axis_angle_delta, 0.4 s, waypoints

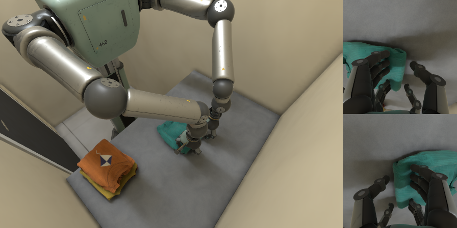R 555 -25 39, -13 4 -99, -99 3 13, 45, tips 0 -32 144, 23 31 147, 0 31 146, -23 31 146. L 562 82 40, -12 -16 -98, 99 -6 -12, 45, tips 0 32 145, 23 -31 147, 0 -31 147, -23 -31 146. Base. Camera 716 -314 785, -39 42 -82, 75 66 -2

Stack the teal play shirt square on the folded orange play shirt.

right position: 0.0 0.1 -1.0; rotation: 0.24 -0.72 -0.65 0.1; gripper: 4.5; thumb: 0.0 0.0 0.0; index: 0.0 0.0 0.0; middle: 0.0 0.0 0.0; ring: 0.0 0.1 0.0
left position: 0.0 0.0 -1.0; rotation: 0.99 0.12 0.01 0.5; gripper: 4.5; thumb: 0.0 0.0 0.0; index: 0.0 0.1 0.0; middle: 0.0 0.0 0.0; ring: 0.0 0.0 0.0
